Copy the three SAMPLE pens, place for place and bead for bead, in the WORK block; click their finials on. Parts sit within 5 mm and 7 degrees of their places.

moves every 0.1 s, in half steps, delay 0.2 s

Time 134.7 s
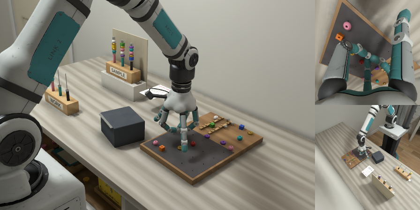C527 R517639483500600500590500543011t500486632i596469643m508511632r493511632l401468640e463515421

R405442556498492501500
R403450557498492501500
R400456557501492502500
R399458558501490502500
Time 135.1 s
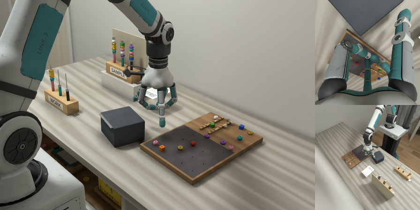C527 R494625497501600499588500548011t500486632i597468642m508511632r493511632l407470644e452511421

R399460558501490502500
R397464559501492502500
R398468561501492502500
R396472560500492500500
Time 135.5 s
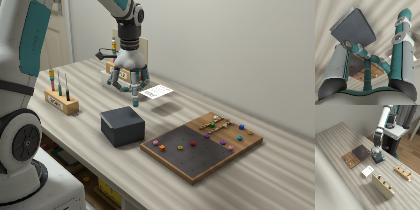C527 R474618509501600500585499553011t500486632i597468642m508511632r493511632l407470644e443510423

R396476560500492500500
R396478560501490502500
R396480560501490502500
R394484562501492502500
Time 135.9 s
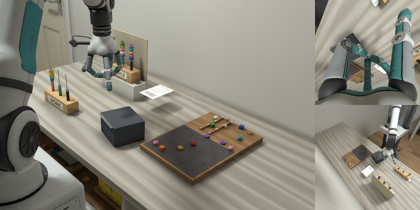C527 R451613523501600500581499559011t500486632i598468642m508511632r493511632l407470644e436513429

R394490562501492502500
R394494562501490502500
R394500562501490502500
R396506560501490502500
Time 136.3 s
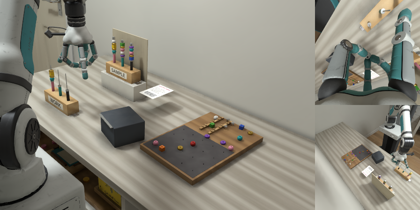C527 R427611538501600500577500564011t500486632i598468642m508511632r493511632l407470644e428520440

R404512555501492502500
R417516545501494502500
R440516533501496502500
R461512521
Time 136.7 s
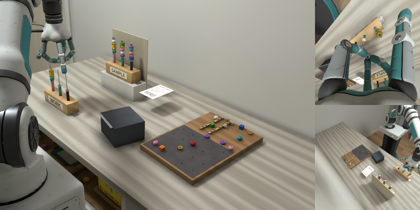C527 R404614552500600499572500569011t500486632i598468642m508511632r493511632l407470644e419533451

R481506508503498500500
hold
Rm495497496r502495496l499500499
hold
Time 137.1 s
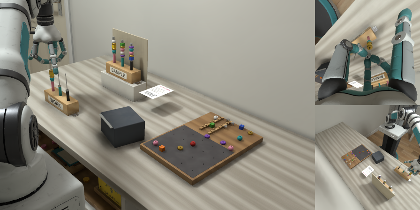C527 R400616554500600500571500570011t500486632i598468642m508511632r493511632l407470644e416537454

hold
R500502500l502501501
R498504504
R498506504
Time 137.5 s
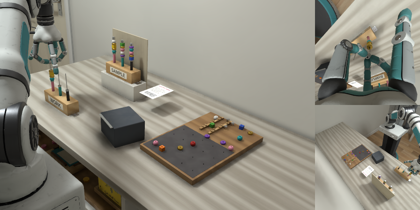C527 R400616554500600500571500570012t500486632i598468642m507512632r492511632l406470643e416537454

R500506503
R500508500
R499508498
R500508497
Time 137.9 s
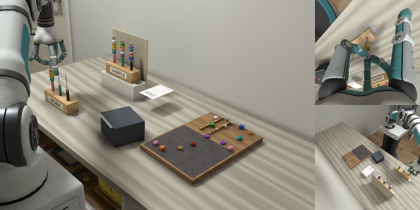C527 R400618556500600500571500570012t500486632i598468642m507512632r492511632l408470644e416539456

R499508496
R499508496
R499508496
R500508497500500500500
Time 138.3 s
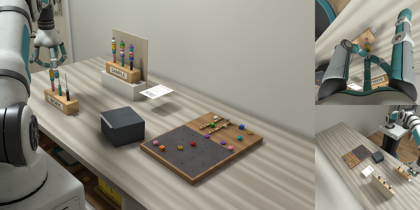C527 R400620556500600500571500570012t500486632i598468642m507512632r492511632l408470644e416540456

R500508497
R499508496
hold
R500496497m497496497l502500500
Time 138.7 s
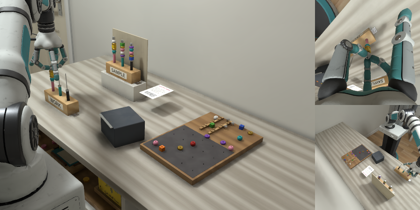C527 R400623556500600500571500570011t500486632i598468642m507512632r492511632l408470644e416540456

hold
hold
hold
hold
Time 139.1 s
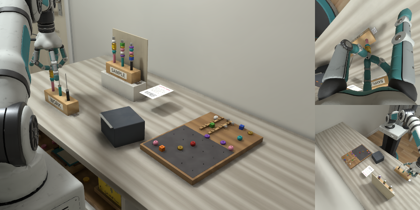C527 R400622556500600500571500570011t500486632i598468642m507512632r492511632l410471644e416541456

hold
Rt500503498i501500499m498497499r502497498
Rt500501500i501500500m500499500r500499500
Rt500499500m500501500r500501500
Rr499501500
Rt500498500m501501500
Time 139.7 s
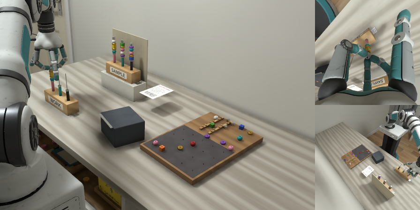C527 R400622556500600500571500570012t500486632i597469642m508512633r492511632l410471644e416540456

Ri499500501m501501500r499501500
Rt500496500i500500501m502503500r498503500l499500499
Rt500497500i502499498l496499498
Ri508497494m502502500l489497494
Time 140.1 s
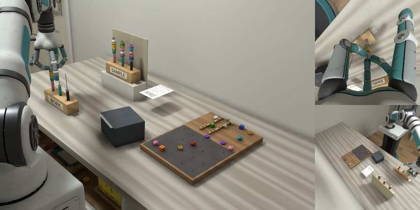C527 R400622556500600500571500570016t500484632i598468641m509513633r491512632l410471644e416541456

Ri506498496r499502500l483495490
Ri512496490
Ri507498494l490497493
Ri506498495l492497494
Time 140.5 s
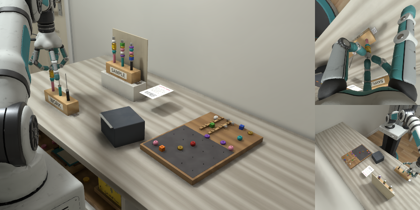C527 R400622556500600500571500570021t500482632i604466637m511515633r489515632l396466636e416541456

Ri506498495
hold
R499490496l498499498
R500472497
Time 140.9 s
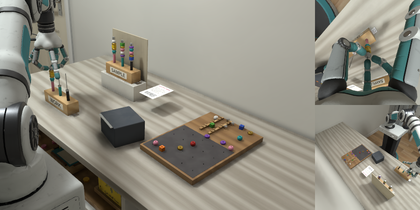C527 R400622556500600500571500570022t500482632i612464630m511515633r489515632l388464630e416541456

R511458495i501500499l499500499
R539454486
R571464479
R599482473502502499500
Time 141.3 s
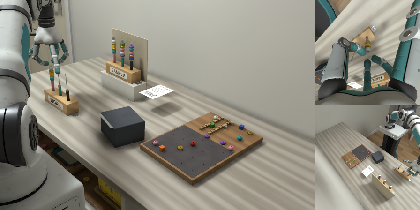C527 R404615555500600500571500570022t500482632i612464630m511515633r489515632l387463629e418537454

R614498467i502499498
R620504465502502499500
R620508465500502497500
R619510466500502497500i501500499
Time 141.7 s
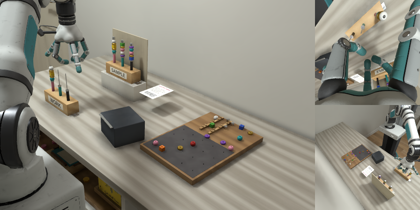C527 R431614547501600501572499569022t500482632i613463629m511515633r489515632l387463629e428528448

R619512466
R620514465502502499500
R619512466
R619514466500502497500
